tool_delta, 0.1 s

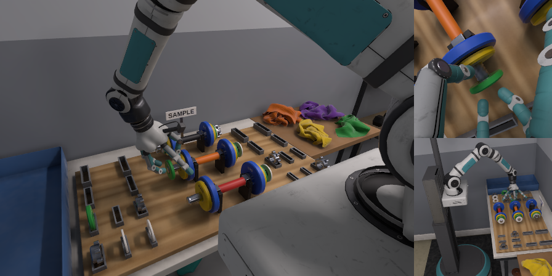R -119 441 617, 34 92 18, -82 38 -44, 48, tips 0 -32 146, 109 -35 133, 19 26 147, -19 26 147, -112 -36 130. Base. Camera 561, 1 50 87, 100 -1 0

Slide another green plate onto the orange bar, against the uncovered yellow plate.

R500499497519500500506t500493501i503499497m501501500r499501500l499499499 B500500500
